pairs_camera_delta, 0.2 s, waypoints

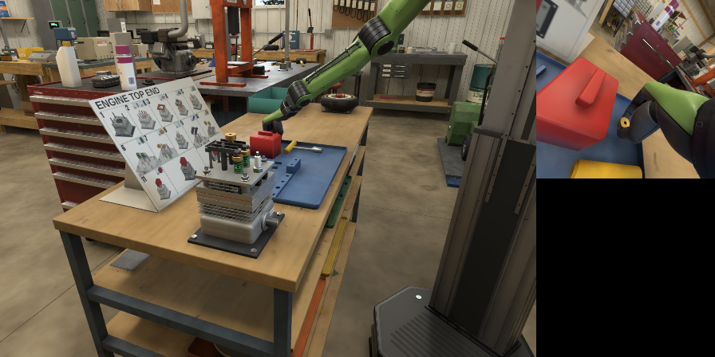R 19 -138 1257, 3 85 52, -80 -29 52, 8, tips 15 30 124, 15 63 125, 7 44 66, -10 42 57. Base. Camera 1240, -1 -91 -42

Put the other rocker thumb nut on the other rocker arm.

position x=+0 y=-3 z=-2 rotation rx=+0.0 ry=+1.2 rz=+0.5 grip=-8 thumb thumb_x=+1 thumb_y=+10 thumb_z=-3 index index_x=+2 index_y=-9 index_z=-3 middle middle_x=+0 middle_y=+0 middle_z=-3 ring ring_x=+0 ring_y=+0 ring_z=-1 | base forward=+0 left=+0 turn_left=+0.0
